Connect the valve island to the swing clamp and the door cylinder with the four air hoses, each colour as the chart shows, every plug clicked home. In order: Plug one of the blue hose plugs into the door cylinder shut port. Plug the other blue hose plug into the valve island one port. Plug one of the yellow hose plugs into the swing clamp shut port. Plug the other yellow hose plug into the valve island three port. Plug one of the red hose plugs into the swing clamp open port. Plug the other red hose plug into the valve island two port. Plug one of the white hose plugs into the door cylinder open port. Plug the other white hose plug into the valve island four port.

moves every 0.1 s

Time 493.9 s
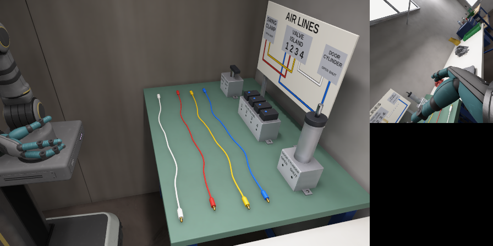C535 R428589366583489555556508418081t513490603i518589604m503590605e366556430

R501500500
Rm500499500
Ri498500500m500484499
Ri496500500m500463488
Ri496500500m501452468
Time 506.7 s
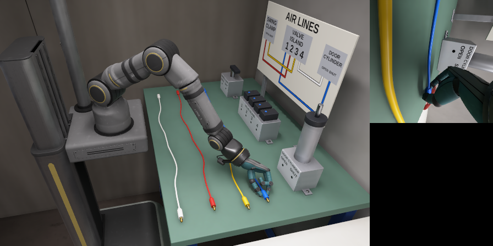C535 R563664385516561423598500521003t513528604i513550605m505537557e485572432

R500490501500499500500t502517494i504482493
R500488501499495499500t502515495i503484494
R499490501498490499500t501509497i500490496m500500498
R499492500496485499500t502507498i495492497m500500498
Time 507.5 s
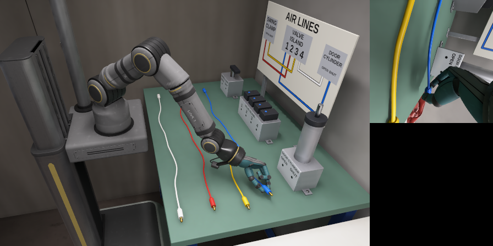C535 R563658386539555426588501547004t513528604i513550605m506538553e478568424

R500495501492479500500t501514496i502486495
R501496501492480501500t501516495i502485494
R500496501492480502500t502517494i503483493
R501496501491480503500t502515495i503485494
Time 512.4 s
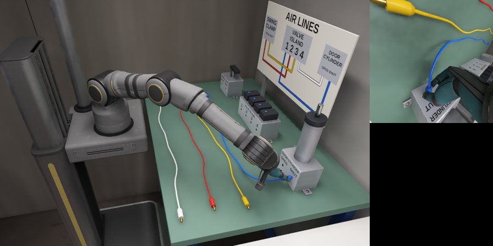C535 R581656393583554487479551583001t514530603i514550605m506538553e487590420

R509499504m500500499
R509499504
R510498504t504536477
R510498503
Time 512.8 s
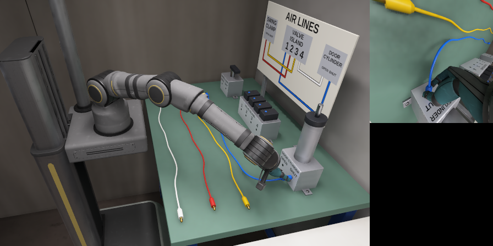C535 R581656393583555487479551583001t515531603i514551605m506538553e488591420

hold
R507498501
hold
hold
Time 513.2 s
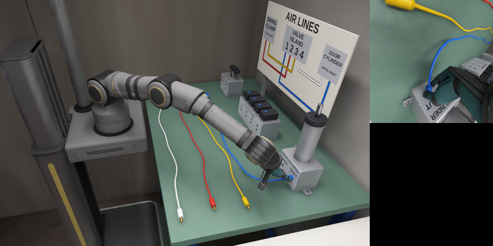C535 R582656393583555487479551583000t515531603i514551605m506538552e488593420

hold
R503498501
R499499501
R497499500
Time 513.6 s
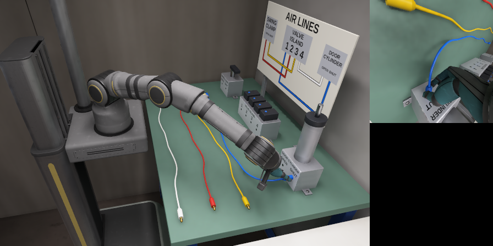C535 R582656393583554487479551583001t514531603i514551605m506538552e488592420

R495499500
hold
Rt504529484i506469482
R498499500t502511496i502488496
Rt501500500i500501500
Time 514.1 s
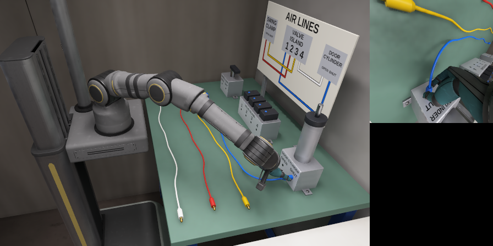C535 R581656393583554487480551583002t513530603i513551605m506538552e487590420

R499499500t501499500i500501500
Rt501499500i500501500
Rt500498499i500501499
Rt500493500i500505500m500500501
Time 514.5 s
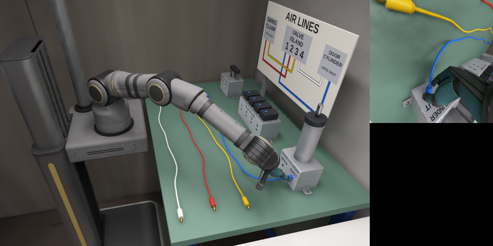C535 R581656393583554487480551583006t513528603i513554605m506538552e487590420

Rt500489500i500509499m500499505
Rt500491501
Ri499503500m500500505
R498496502t499499501m500500505
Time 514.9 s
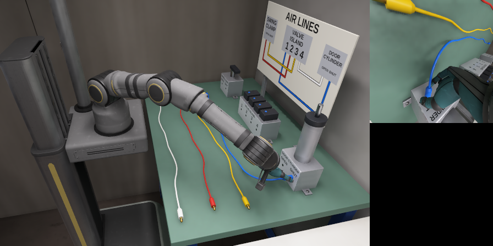C535 R581656393583554487480551583018t513518604i513562605m506537558e487590420

R492490505m500500505
R486482512501501501500i500499500e489467504
R481478522504504504500
R478476532507507507500
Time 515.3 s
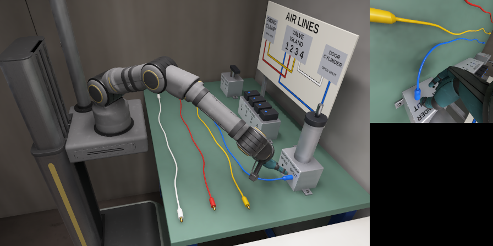C535 R576650398582556486481549585017t513519605i512561605m506537562e484580421

R477478542510510510500
R477481547512512512500
R479485548514514513500
R482488547514514514500
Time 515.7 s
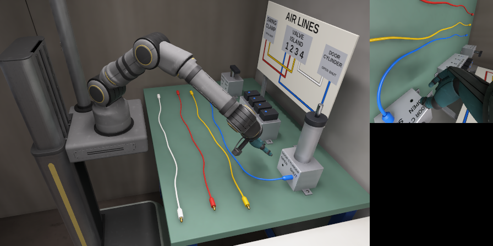C535 R567644414571569484489533594017t512519605i513561605m506537562e479566430

R484491545514514514500
R486493543514513514500
R486494541514513513500
R487495540514514513500
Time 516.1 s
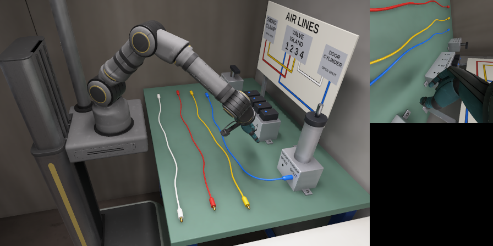C535 R562642429556582486501516599017t512519605i513561605m506537562e476560437

R488496539513514513500
R489497538513514513500
R489497537514513513500e494493508
R489498537514513513500e495494507
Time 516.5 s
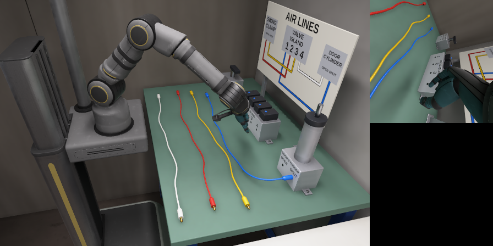C535 R557641443540591492517502598017t512519605i513561605m506537562e474556442

R490498536514513513500e495495507
R490499536513514513500
R490499535513514513500
R490500535514514513500
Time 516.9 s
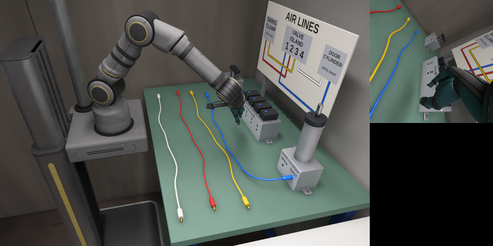C535 R552641456524597501535490593017t512519605i513561605m506537562e472554445

R491500535514513513500
R491501534514513513500
R491501534513514512500
R491502534513514513500
